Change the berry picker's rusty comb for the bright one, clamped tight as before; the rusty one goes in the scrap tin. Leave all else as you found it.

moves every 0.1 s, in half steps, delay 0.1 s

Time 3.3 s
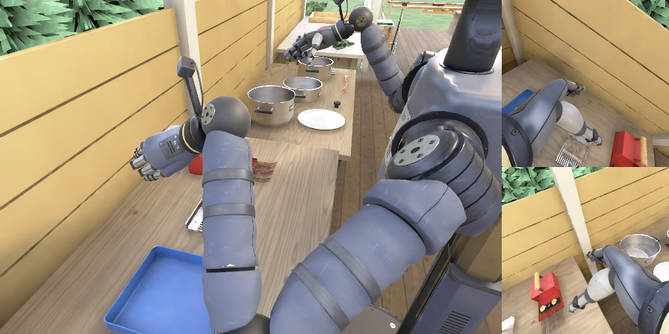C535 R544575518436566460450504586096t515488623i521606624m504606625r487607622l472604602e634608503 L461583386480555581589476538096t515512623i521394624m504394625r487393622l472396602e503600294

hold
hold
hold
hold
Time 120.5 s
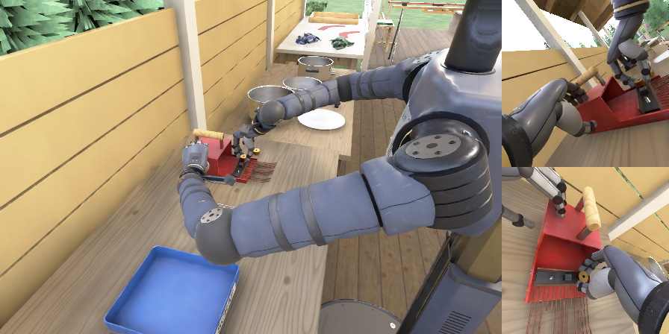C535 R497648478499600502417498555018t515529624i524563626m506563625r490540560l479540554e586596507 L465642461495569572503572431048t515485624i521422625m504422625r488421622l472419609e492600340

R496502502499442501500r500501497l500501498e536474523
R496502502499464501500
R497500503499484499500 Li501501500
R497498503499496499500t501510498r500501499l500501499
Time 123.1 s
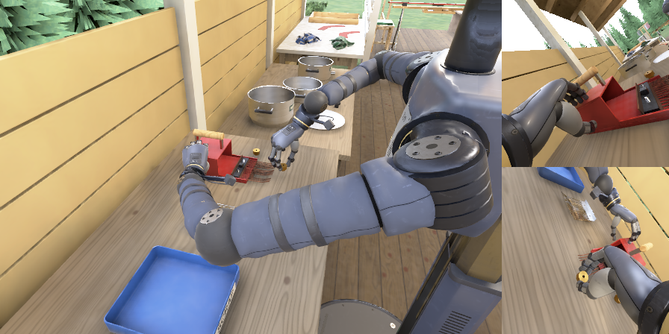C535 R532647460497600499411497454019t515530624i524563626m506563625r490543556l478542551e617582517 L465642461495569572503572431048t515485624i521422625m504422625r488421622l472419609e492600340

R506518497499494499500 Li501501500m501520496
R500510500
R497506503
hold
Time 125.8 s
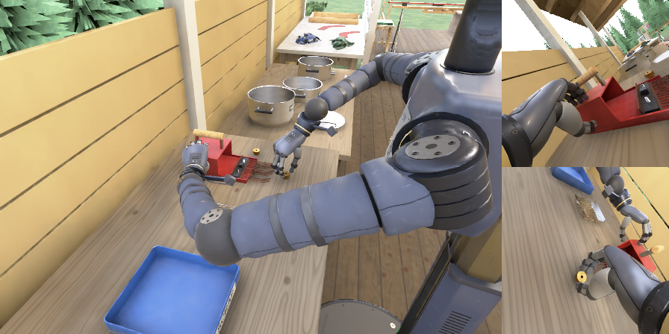C535 R533649459497600499413497451028t515525624i524568626m506568625r490542556l478542551e618582517 L465642461495569572503572431048t515485624i521422625m504422625r488421622l472419609e492600340

R496442502r500498506l500499503
R496458502r500499504l501498505
R497480500r500500503l501499504
Rr500500502
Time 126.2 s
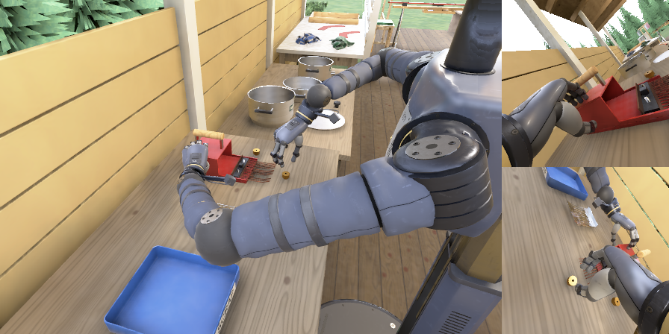C535 R533640459497600499412497452034t515522624i524571626m506571625r490540562l479539557e619579517 L465642461495569572503572431048t515485624i521422625m504422625r488421622l472419609e492600340

R497500503r500500502l500500502 Li500501501
Rr500500502l500500502
Rr500500502
Rr500500502
Rt499497501i499505501m500496498
Rt499486502i497517502m499483486
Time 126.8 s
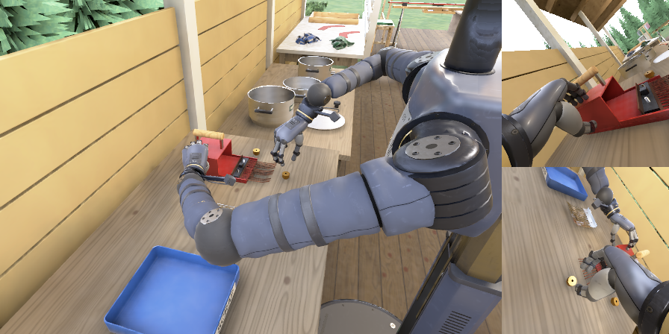C535 R533640459497600499412497452034t515522624i524571626m506571625r490540565l479539560e619579517 L465642461495569572503572431048t515485624i521422626m504422625r488421622l472419609e492600340

Rt500475501i494527500m499476470
Rt500471498i493528497m500479456
Rt500479496i494518496m501489468 Li500501499
Rt500489497m501497483
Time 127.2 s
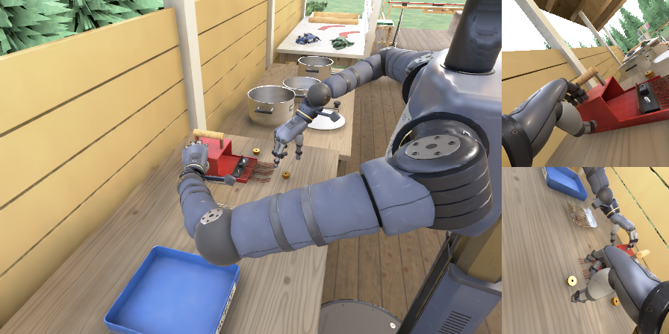C535 R533640459497600499412497452063t515495625i517601625m506544586r490540566l479539560e619579517 L465642461495569572503572431048t515485624i521422626m504422625r488421622l472419609e492600340

Rm500499494
Rm500501496
R494502503t500508501i500496501m500501497
R487502505500494497500t500516502i500489502
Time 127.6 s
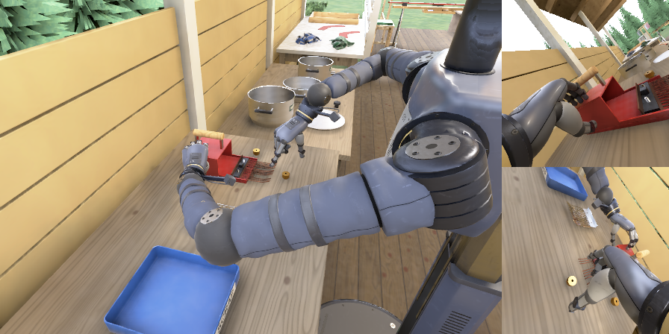C535 R533640459497600499412497452071t515488623i515605624m506543575r490540566l479539560e619579517 L465642461495569572503572431048t515485624i521422625m504422625r488421622l472419609e492600340

R478502507500488497500t500515501i500488501
R464502510500482500500t500512500i500487500
R453500516500474500500t500510500i500489500 Li500501501
R444498519501468499500t500513500i500488500e446500499
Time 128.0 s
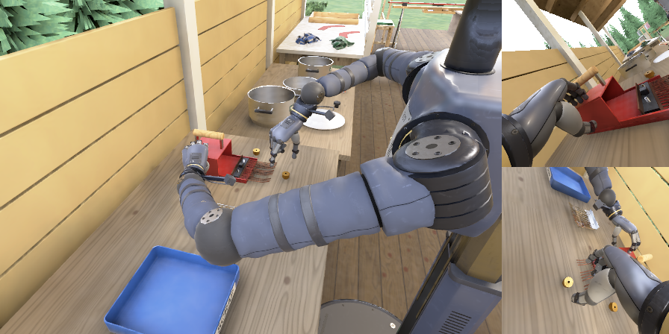C535 R527640461498600499418498442046t515506625i515590625m506544575r490540566l479539560e612580517 L465642461495569572503572431048t515485624i521422625m504422625r488421622l472419609e492600340

R438498519501466499500t500513500i500488500e438500497 Lm501519496
R436500520500466500500t500510500i500488500
R438502519500466500500t500509500i500488500
R438500519501464499500t500508500i500493500
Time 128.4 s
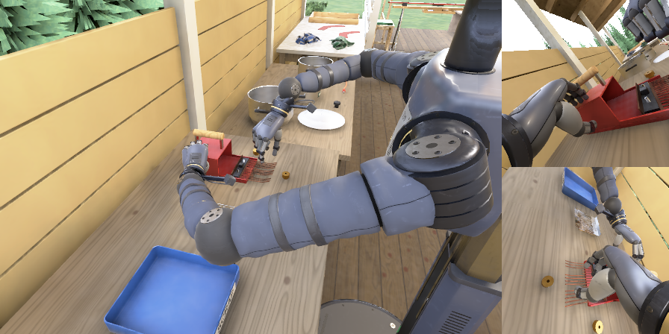C535 R514639464499600499436499424025t515520625i515575625m506544574r490540566l479539560e598581515 L465642460495569572503572431048t515485624i521422626m504421625r488421622l472419609e492600340

R438500519501464499500t500502499i500495499m500500499l500500499 Li500501499
R438500519500464500500t501501500i500497500m500499500l501500500
R441502519500466500500t500501500i500498500m500499500
R450506516503472500500t501507499i501494499m500500499r500500499l500500499
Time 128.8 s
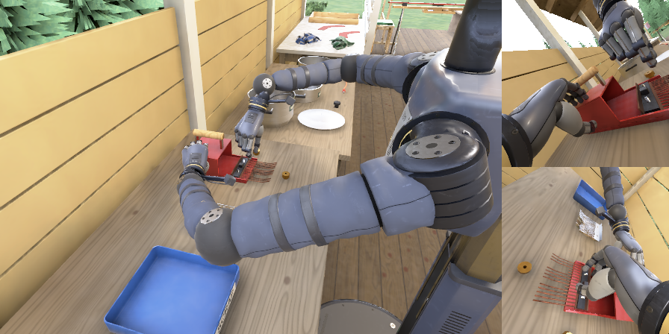C535 R502639468500600499459499409017t515524624i515568625m506543574r490540566l479539559e582584510 L465642460495569572503572431048t515485624i521422625m505421625r488421622l472419609e492600340

R461514513503480500500t500501500i500499500m500501500r500501500l500499500 Li500502500
R475524509500488500500t500504499i500495499m500501499r500500499l500500499 Lm500520495
R486530506500494500500t500498500i499503500m500500501r500500501l500500501
R493530505i499501500e491506495
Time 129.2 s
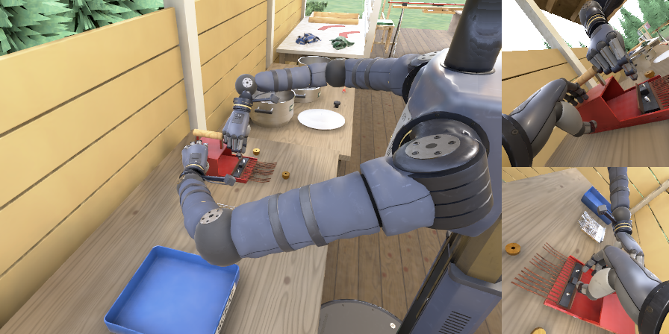C535 R495642470500600500472500404011t515528624i516565625m506544573r490540565l479539559e575586506 L465642460495569572503572431048t515485624i521422625m504421625r488421622l472419609e492600340

R496528504t500498501
R497526503
R497524500
R497520500
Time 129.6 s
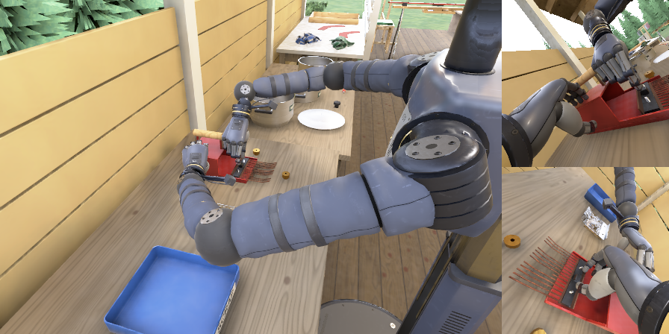C535 R494647470500600500472500404014t515526625i515567625m506543574r490540566l478539560e574588505 L465642461495569572503572431048t515485624i521422625m504422625r488421622l472419609e492600340

R497518503
R497514503
R497510503
hold
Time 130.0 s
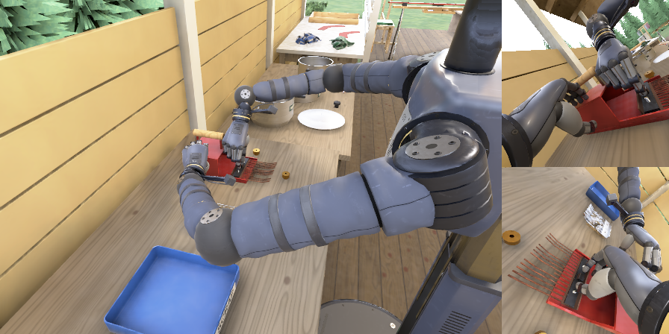C535 R494650470500600500472500404014t515526625i515567625m506543574r490540566l478539560e574589504 L465642461495569572503572431048t515485624i521422625m504422625r488421622l472419609e492600340

R496504502
Li500501501
hold
hold
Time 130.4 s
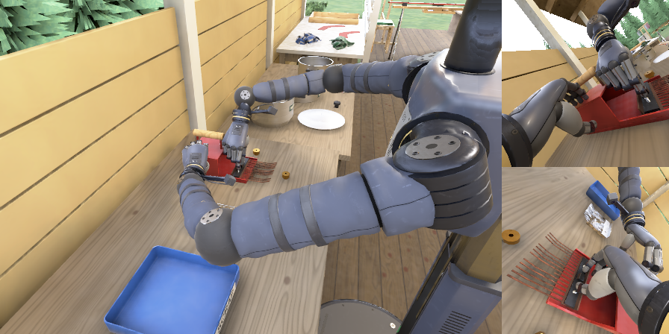C535 R494651470500600500472500404014t515526625i515567625m506543574r490540566l478539560e574589504 L465642461495569572503572431048t515485624i521422626m504422625r488421622l472419609e492600340

Rt500507500i501493501
Ri501491501
Ri501495500
Rt500503499i500496499 Li500501499m500519495
Rt500507498i500493498m500500499r500500499l500500499
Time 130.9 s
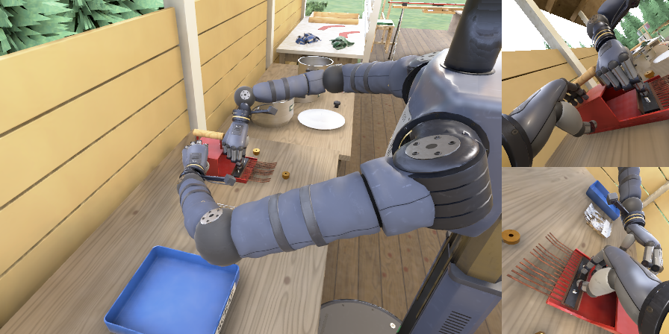C535 R494651470500600500472500404005t515532625i516561626m506543574r490540566l478539560e574589504 L465642461495569572503572431048t515485624i521422626m504422625r488421622l472419609e492600340

Rt500511497i501489497m500500497r500500497l501500497
R497502503t501512497i502488496
R497500503t501513496i502488496m500500497r500500497l501501497
R496494502m500500497r500500497l501500497 Lm501519496
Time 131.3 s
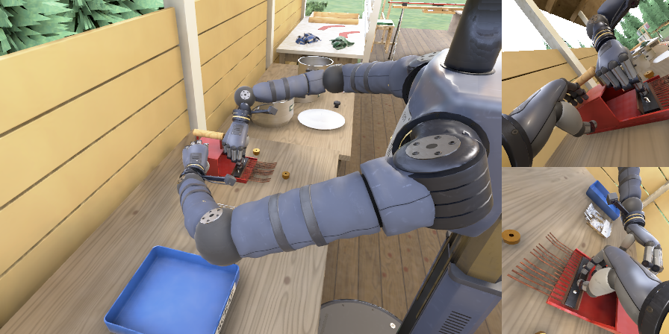C535 R494651470500600500472500404003t515533625i516559626m506544572r490540564l479539557e574589504 L465642461495569572503572431048t515485624i521422625m503422625r488421622l472419609e492600340

R496490502i502488496m500500497r500500497
R499488501m500500497r500500497l500500498
R499484501
R496478502m500500497r500501497l500500498
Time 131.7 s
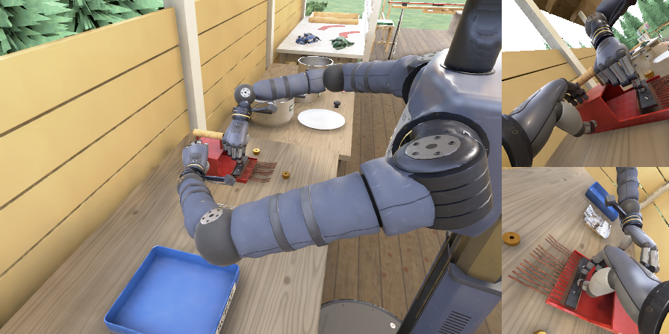C535 R495648470500600500472500404003t515533624i516559626m506544568r490540560l479540554e574588505 L465642461495569572503572431048t515485624i521422625m504422625r488421622l472419609e492600340

R496472502
R496474502m500500497l500501498 L499526499m501519496
R497482503 L499518499
R497488503m500501497r499501499 L500506497
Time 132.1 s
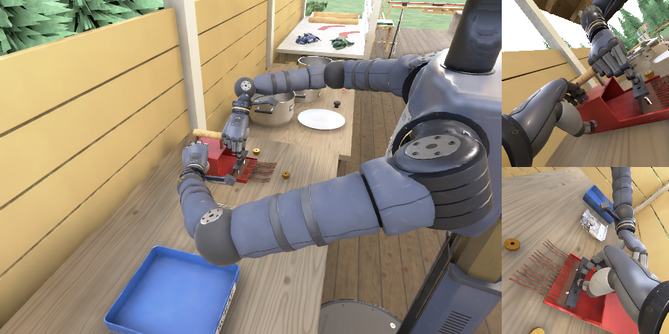C535 R494642470500600500472500404003t515533624i516559626m507544565r490541558l479540552e575586506 L465642461495570572503572430048t515485624i521422625m504422625r488421622l472419609e491599340

L500492497
R497498500l500501499 L500482497
Rr500501499 L501476496i500499500m501509496
L500476497m501501499
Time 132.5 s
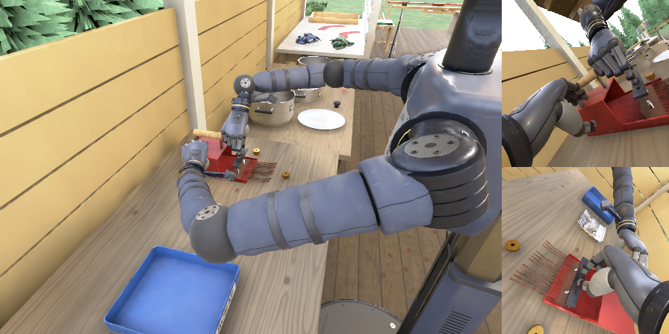C535 R494641470500600500472500404004t515533624i516559626m507545563r490541557l478541551e575585506 L465639460495572570504570429039t515485624i521423625m504438622r488421622l472419609e490596338

L500484500m500487503
L500494500m499484504
Lm499487503
Lm499493501
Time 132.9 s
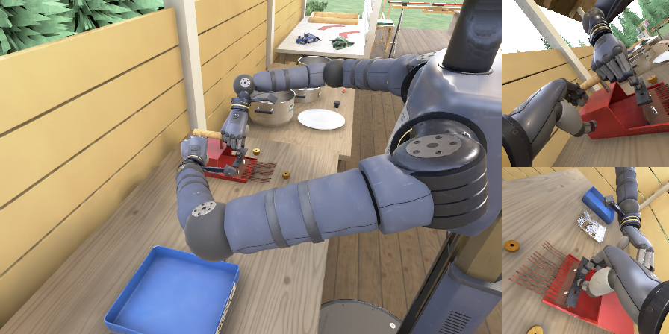C535 R494641470500600500472500404004t515533624i516559626m507545563r490542556l478542551e575585506 L465636460495572569504569428046t515485624i521422625m504426625r488421622l472419609e489594338

L503500500
hold
hold
hold
